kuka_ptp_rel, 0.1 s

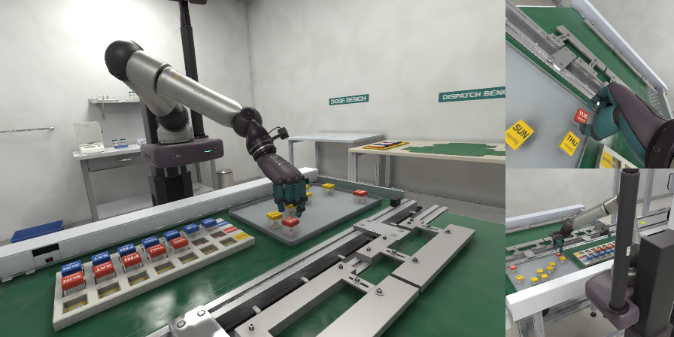R joints 36 66 58 93 -104 36 66, 652 45 63, 0 0 -100, 100 9 0, 21, tips 15 22 125, 15 72 126, 6 44 74, -10 40 66, -21 39 59. Torso joints 751. Base. Camera 1067 -345 286, -80 56 -21, 59 81 -8

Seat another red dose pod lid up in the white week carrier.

PTP_REL {A1 -0.08, A2 0.35, A3 -0.24, A4 -0.10, A5 -0.38, A6 -0.27, A7 0.00}
GRIP(22.2)
SET_thumb({thumb_x 0.1, thumb_y -1.6, thumb_z 0.0})
SET_index({index_x 0.0, index_y 2.1, index_z 0.1})
